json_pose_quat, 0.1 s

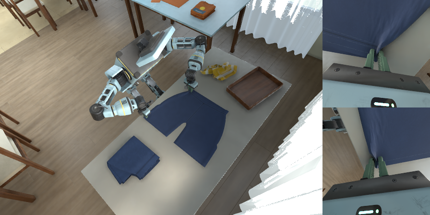R 372 -283 14, 0 0 -100, 100 1 0, 14. L 488 150 15, 0 0 -100, -100 0 0, 13. Base. Camera 1132 -661 1404, -43 32 -84, 72 69 -11
{"right": {"position": [0.372, -0.283, 0.014], "rotation": [0.002, 0.703, 0.711, 0.000], "gripper": 0.014}, "left": {"position": [0.488, 0.150, 0.015], "rotation": [0.003, 0.708, -0.706, 0.000], "gripper": 0.013}, "base": [0.000, 0.000, 0.000]}

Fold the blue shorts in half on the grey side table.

{"right": {"position": [0.377, -0.284, 0.011], "rotation": [0.002, 0.703, 0.712, 0.001], "gripper": 0.007}, "left": {"position": [0.492, 0.151, 0.012], "rotation": [0.004, 0.708, -0.706, 0.000], "gripper": 0.006}}
